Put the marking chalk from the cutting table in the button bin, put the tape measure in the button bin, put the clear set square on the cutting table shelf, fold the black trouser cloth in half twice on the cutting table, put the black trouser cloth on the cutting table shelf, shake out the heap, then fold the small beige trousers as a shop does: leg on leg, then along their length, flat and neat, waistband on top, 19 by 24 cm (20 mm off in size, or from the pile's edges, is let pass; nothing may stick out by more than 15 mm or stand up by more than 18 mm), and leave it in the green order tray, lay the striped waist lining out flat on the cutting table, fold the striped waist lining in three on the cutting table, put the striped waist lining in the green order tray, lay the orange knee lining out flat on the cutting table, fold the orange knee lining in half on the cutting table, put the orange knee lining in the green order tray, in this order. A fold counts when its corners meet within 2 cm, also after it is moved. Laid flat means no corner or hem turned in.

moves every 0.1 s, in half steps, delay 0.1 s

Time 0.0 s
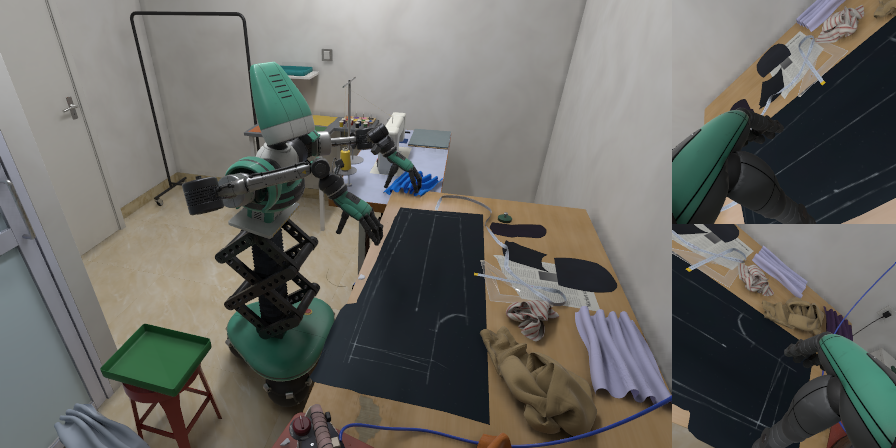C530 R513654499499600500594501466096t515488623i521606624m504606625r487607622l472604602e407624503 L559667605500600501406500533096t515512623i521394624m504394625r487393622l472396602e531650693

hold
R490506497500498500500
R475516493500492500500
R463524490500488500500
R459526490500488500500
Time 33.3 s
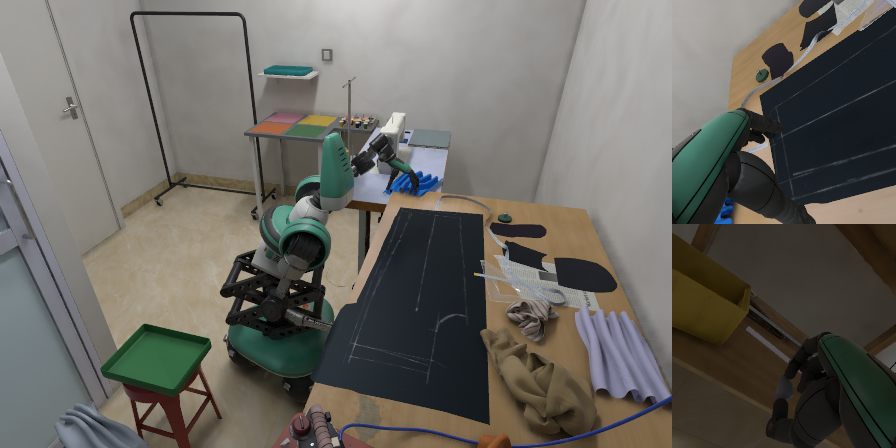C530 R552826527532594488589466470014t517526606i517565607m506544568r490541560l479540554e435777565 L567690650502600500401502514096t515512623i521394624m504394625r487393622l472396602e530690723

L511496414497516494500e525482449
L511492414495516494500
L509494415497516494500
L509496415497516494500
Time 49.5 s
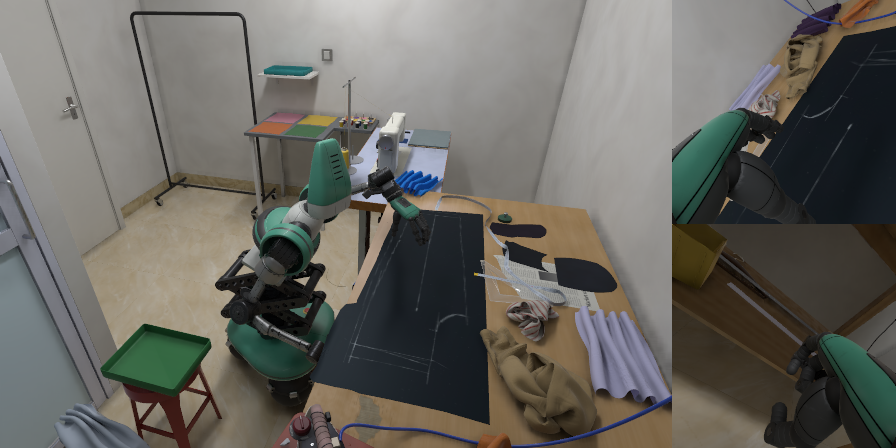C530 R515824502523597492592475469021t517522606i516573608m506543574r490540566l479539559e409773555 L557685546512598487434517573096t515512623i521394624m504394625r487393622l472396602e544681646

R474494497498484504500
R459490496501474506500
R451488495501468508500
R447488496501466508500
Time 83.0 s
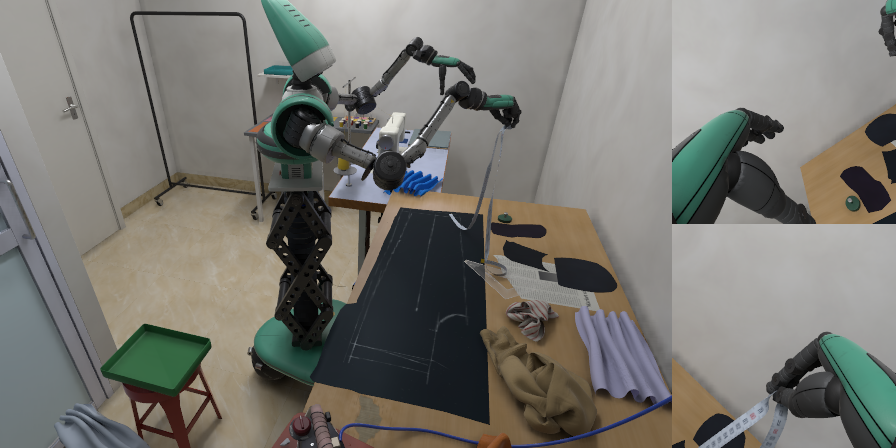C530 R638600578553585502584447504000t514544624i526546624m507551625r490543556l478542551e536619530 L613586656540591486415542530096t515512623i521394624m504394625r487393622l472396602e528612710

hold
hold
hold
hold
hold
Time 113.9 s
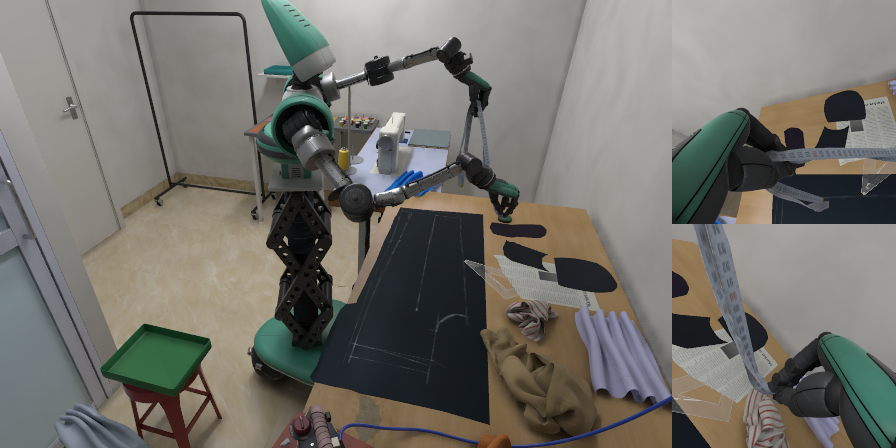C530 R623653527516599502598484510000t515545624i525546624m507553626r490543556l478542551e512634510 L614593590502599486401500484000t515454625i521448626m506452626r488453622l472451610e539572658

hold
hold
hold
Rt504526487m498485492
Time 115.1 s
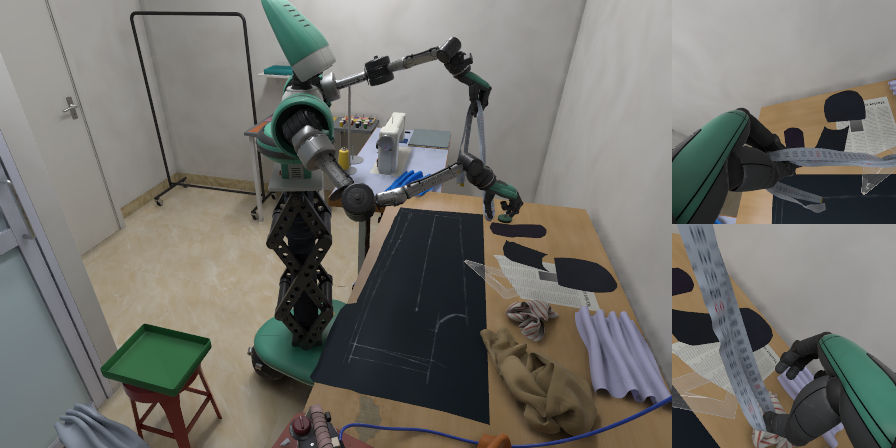C530 R624655528514599501599486510046t515515624i524575625m506577625r490540565l479539559e513634511 L613592590502599486401500484000t515454625i521448626m506452626r488453622l472451609e539572658

hold
Rt500501500
hold
hold
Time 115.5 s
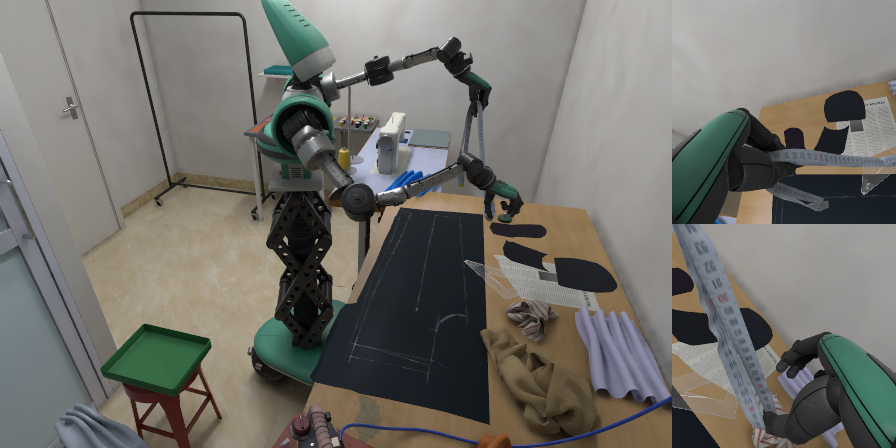C530 R624655528514599501599486510048t515515624i524578625m506578625r490540566l478539559e513634511 L613592590502599486401500484000t515454625i521448626m506452626r488453622l472451609e539572658

R495492492500500498500t500499500i500502500m500501500
R488486481499500494500t500493500i500507500m500507500
R481478470501500492500t500488500i500513500m500512500
R476472462503500490500t500483500i500516500m500516500
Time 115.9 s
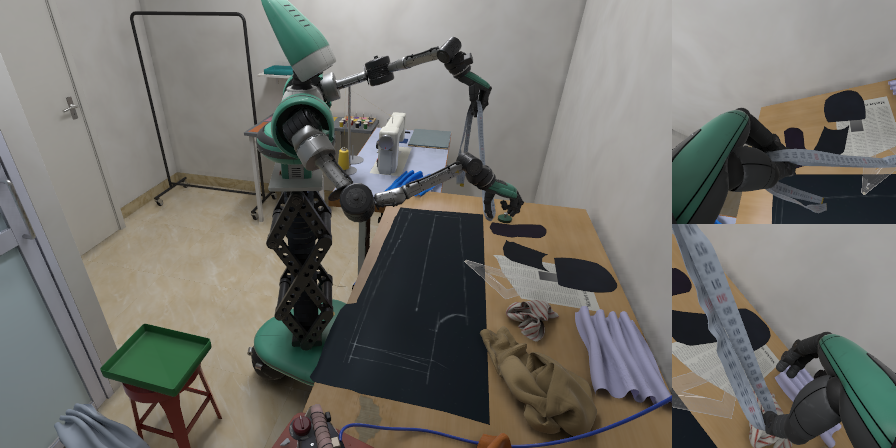C530 R623654526516599501598484510051t515514624i524580626m506580625r490540566l478539559e512634509 L614593590502599486401500484000t515454625i521448626m506452626r488453622l472451609e539572658

R475468458501500490500t500483501i500517500m500517501
R475470458501500490500t500483498i500514499m500517500
R480474466501500492500t500489498m500511500
R488482477501500494500t499493498i500505499
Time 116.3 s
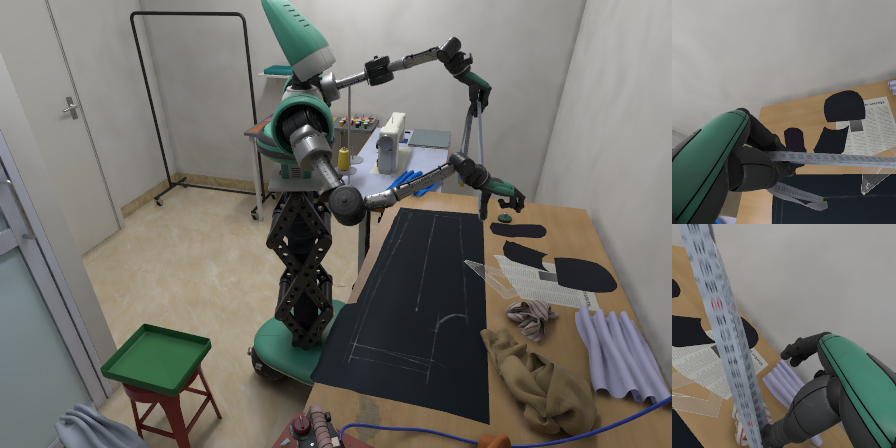C530 R618647518523597502597477510093t516493625i524601626m506601626r490540566l478539559e504633503 L613592590502599486401500484000t515454625i521448626m506452626r488453622l472451609e539572658

R495490488
Rt498497499
hold
hold
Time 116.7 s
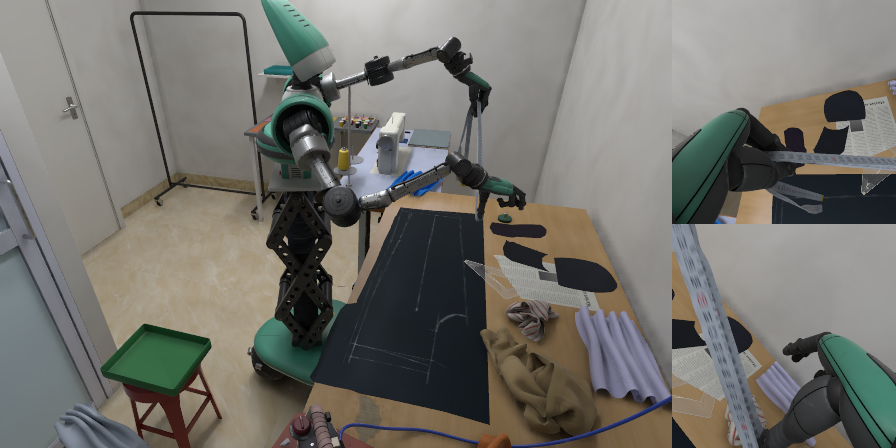C530 R616645515526597503596474509096t516486623i524606624m506606625r490540566l478539559e502632501 L613593590502599486401500484000t515454625i521448626m506452626r488453622l472451610e539572658

Rt499500500
R498500500t499501500
hold
Rt500502501
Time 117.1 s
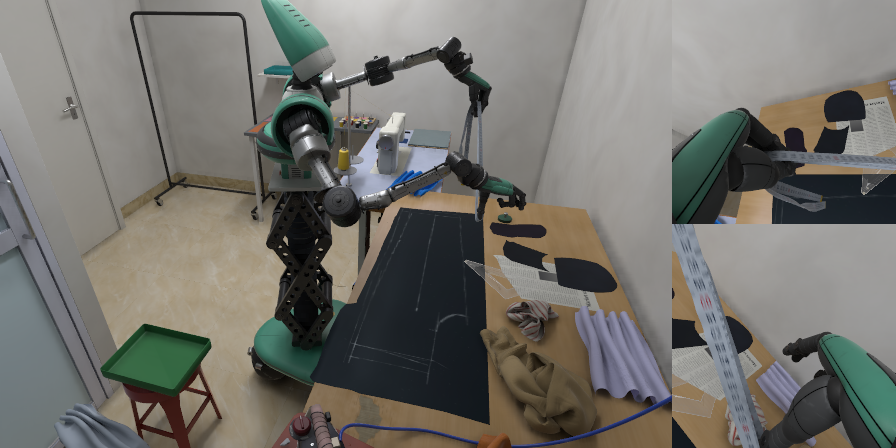C530 R616645515526597503596474509096t515486622i524606624m506606625r490540566l478539559e502632501 L613593590502599486401500484000t515454625i521448626m506452626r488453622l472451609e539572658

hold
hold
hold
hold
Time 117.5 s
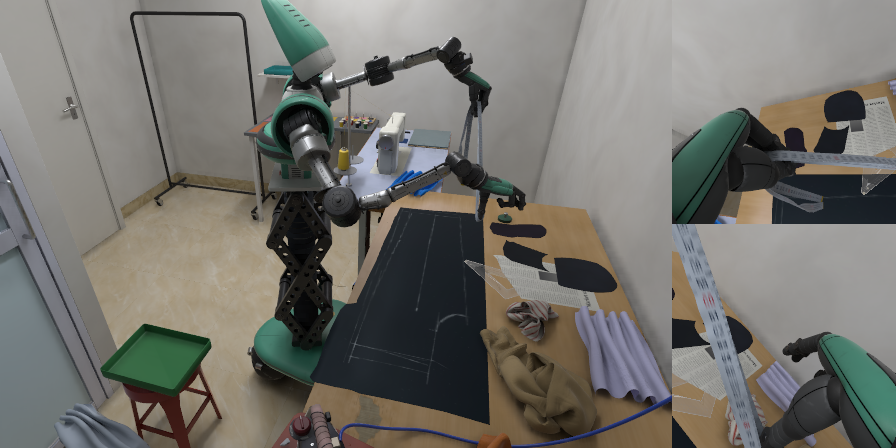C530 R616645515526597503596474509096t515488623i524606624m506606625r490540566l478539559e501632501 L613592590502599486401500484000t515454625i521448626m506452626r488453622l472451610e539572658

hold
hold
hold
hold
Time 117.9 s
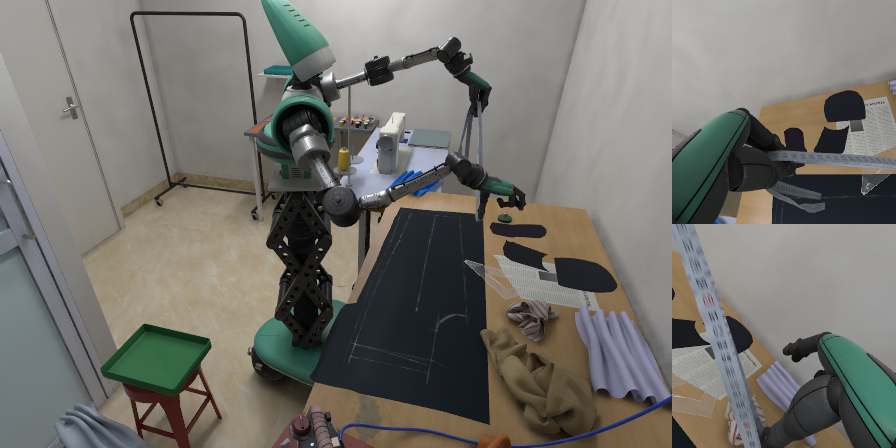C530 R616645515526597503596474509096t515488623i524606624m506606625r490540566l478539559e501632501 L613592590502599486401500484000t515454625i521448626m506452626r488453622l472451610e539572658

hold
hold
hold
hold
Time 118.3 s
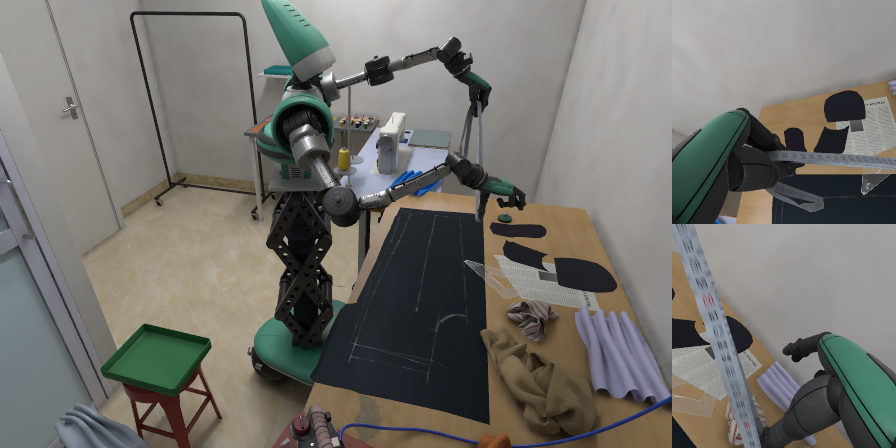C530 R616645515526597503596474509096t515488623i524606624m506606625r490540566l478539559e501632501 L613593590502599486401500484000t515454625i521448626m506452626r488453622l472451609e539572658

hold
hold
hold
hold
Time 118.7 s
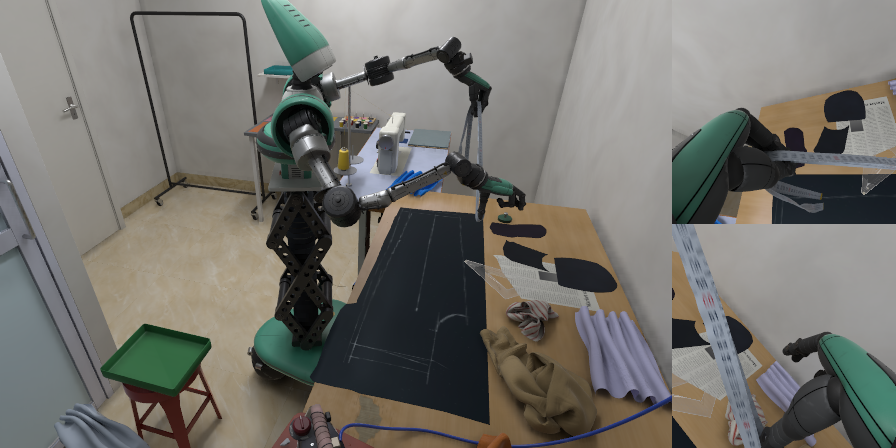C530 R616645515526597503596474509096t515488623i524606624m506606625r490540566l478539559e501632501 L613593590502599486401500484000t515454625i521448626m506452626r488453622l472451609e539572658

hold
hold
hold
hold
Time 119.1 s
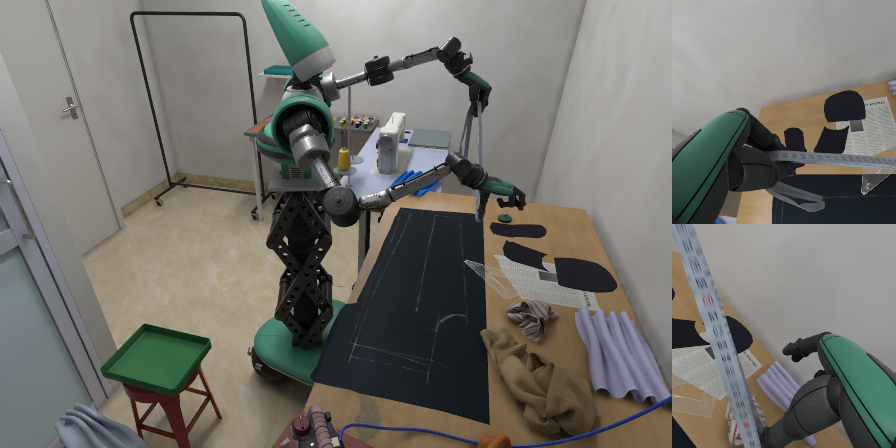C530 R616645515526597503596474509096t515488623i524606624m506606625r490540566l478539559e501632501 L613593590502599486401500484000t515454625i521448626m506452626r488453622l472451609e539572658

hold
hold
hold
hold
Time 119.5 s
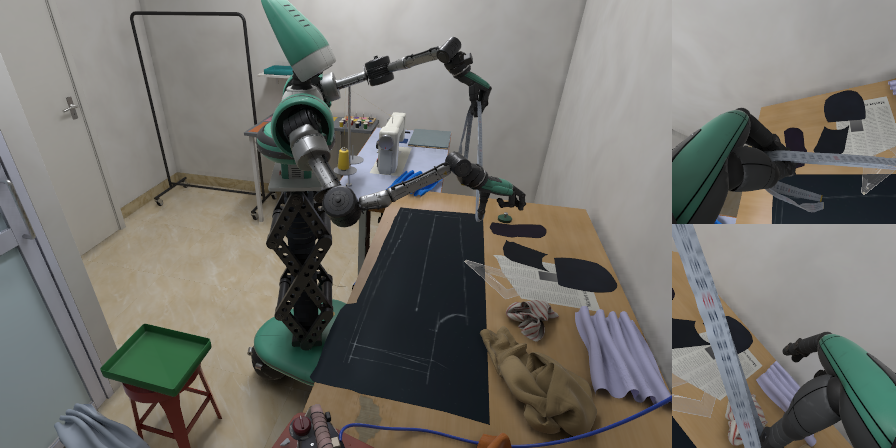C530 R616645515526597503596474509096t515488623i524606624m506606625r490540566l478539559e501632501 L613593590502599486401500484000t515454625i521448626m506452626r488453622l472451609e539572658

hold
hold
hold
hold
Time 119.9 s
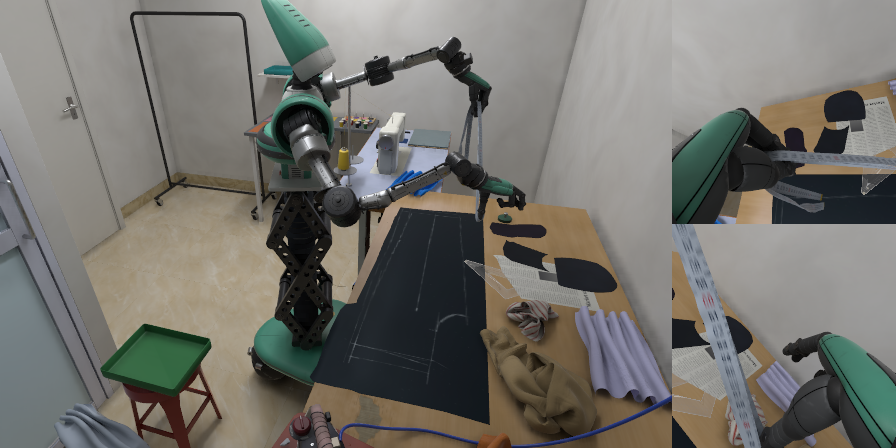C530 R616645515526597503596474509096t515488623i524606624m506606625r490540566l478539559e501632501 L613593590502599486401500484000t515454625i521448626m506452626r488453622l472451609e539572658

hold
hold
hold
hold
